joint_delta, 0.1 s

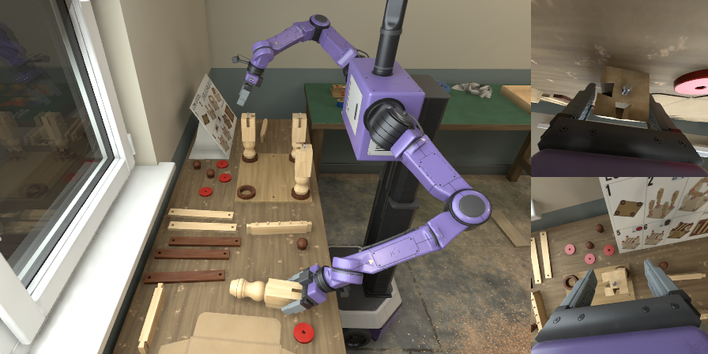R joints 131 55 55 114 67 79 35, 543 -232 305, 43 0 -90, -1 -100 -1, 84. L joints 118 133 38 107 -82 -34 -31, 357 533 27, 69 -10 -72, 15 99 0, 81. Torso joints 824. Base. Camera 411 1128 897, 2 -80 -60, -100 -2 0

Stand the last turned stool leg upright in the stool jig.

R500501500501500500500500 L506494490495494508502500 B500500500
